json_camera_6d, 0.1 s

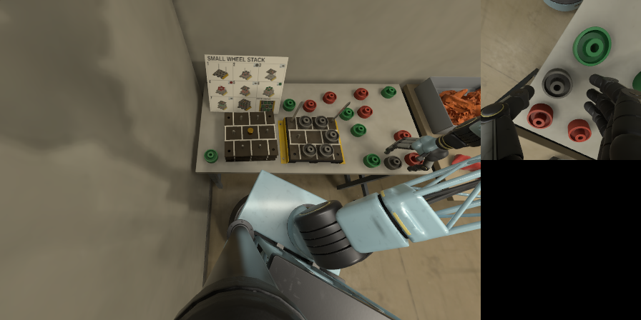R 825 -10 836, -1 32 95, -53 -80 27, 100, tips 0 -63 176, 30 61 178, 0 61 178, -30 61 178. Base. Camera 868, 0 -33 -94
{"arm": {"position": [0.825, -0.010, 0.836], "rotation": [-0.849, 0.499, -0.176, -0.529, -0.804, 0.272], "gripper": 0.100, "thumb": [0.000, -0.063, 0.176], "index": [0.030, 0.061, 0.178], "middle": [0.000, 0.061, 0.178], "ring": [-0.030, 0.061, 0.178]}, "base": [0.000, 0.000, 0.000]}

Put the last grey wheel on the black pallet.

{"arm": {"position": [0.835, -0.004, 0.838], "rotation": [-0.867, 0.473, -0.159, -0.499, -0.819, 0.282], "gripper": 0.101, "thumb": [0.000, -0.063, 0.176], "index": [0.030, 0.060, 0.179], "middle": [0.000, 0.060, 0.178], "ring": [-0.030, 0.061, 0.178]}, "base": [0.000, 0.000, 0.000]}
